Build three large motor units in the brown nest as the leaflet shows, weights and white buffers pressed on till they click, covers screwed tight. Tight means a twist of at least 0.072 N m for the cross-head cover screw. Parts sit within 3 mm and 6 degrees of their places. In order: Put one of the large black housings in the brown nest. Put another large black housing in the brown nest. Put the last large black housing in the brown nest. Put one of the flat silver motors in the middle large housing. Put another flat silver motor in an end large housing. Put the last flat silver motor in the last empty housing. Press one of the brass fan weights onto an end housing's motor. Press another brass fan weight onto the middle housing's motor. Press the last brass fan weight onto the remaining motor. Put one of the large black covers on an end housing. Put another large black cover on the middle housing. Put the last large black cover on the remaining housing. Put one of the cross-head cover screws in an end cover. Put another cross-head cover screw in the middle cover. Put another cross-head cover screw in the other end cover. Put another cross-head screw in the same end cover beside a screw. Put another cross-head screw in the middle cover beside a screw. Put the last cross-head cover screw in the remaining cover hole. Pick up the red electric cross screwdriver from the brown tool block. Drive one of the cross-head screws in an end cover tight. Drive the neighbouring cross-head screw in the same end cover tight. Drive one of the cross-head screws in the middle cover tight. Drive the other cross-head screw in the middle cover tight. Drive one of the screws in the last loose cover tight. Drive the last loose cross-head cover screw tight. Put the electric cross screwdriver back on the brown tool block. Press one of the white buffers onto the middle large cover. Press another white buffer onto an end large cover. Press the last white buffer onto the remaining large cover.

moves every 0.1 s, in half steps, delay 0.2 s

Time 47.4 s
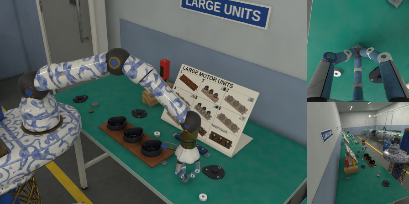C531 R534713464500600500575501566011t500487647i512507647m488507646e472606492

Rt500505500i496498500m504498500
Rt500499500i496497500m504498500
Rt500501499i499499499m501499499
R500502500t500504498i496497497m504497497
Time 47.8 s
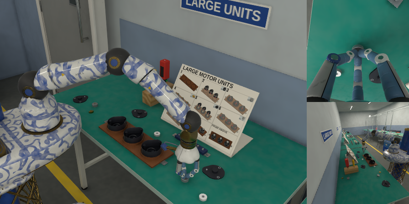C531 R534713464499600500575501566001t500492647i508505647m492505647e471606492

Ri496498497m504498497
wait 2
R500480500
R496458504
R483434521
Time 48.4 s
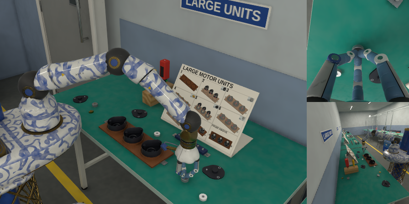C531 R534713464499600500575501566000t500493647i507504646m493504646e471606492

R464422542
R445434563
R428454581
R420474590
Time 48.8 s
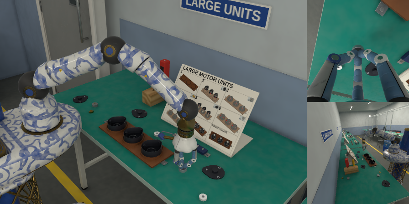C531 R530701468500600500575500566000t500492647i507504646m493504646e467594496

R417486594
R417496594
R415498594e449458552
R415498596e447462552
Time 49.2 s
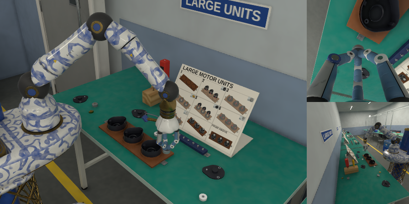C531 R516694484501600500575500566000t500492647i507504646m493504646e455578507

R415500596e448466546
R417502592500498502500e448472542
R420504590e452478540
R430520579e470492537
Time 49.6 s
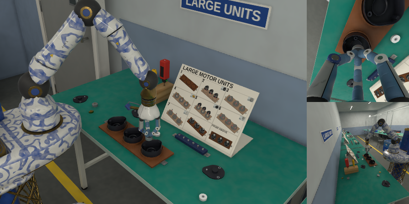C531 R496694508501600500575500566000t500492647i507504646m493504646e444569518

R445538561
R468548533
R489542512
R500524500
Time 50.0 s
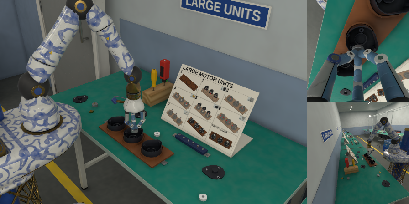C531 R482697523500600499574500567000t500492647i507504646m493504646e437567526

R500508498
hold
hold
hold
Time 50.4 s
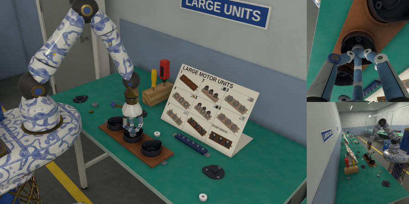C531 R480705526500600500574500567000t500492647i507504646m493504646e441571527

R502504502
R502508502
R500510500
R500510500
R500512500
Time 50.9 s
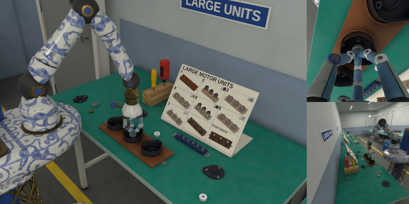C531 R480705526500600500574500567000t500492647i507504646m493504646e441571527

R500512500
R500510500
R500510500
R500510500
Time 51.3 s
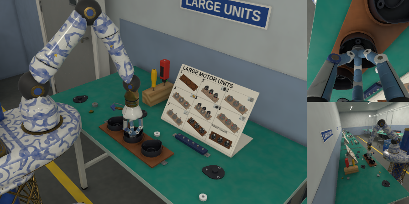C531 R480708526500600500574500567000t500492647i507504646m493504646e443573527

R500510500
R500508500
R500498500
hold
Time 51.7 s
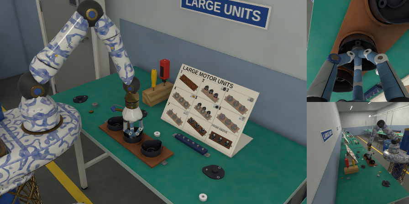C531 R480710526500600500574500567000t500493646i507504646m493504646e445574527

R500500500
hold
hold
hold
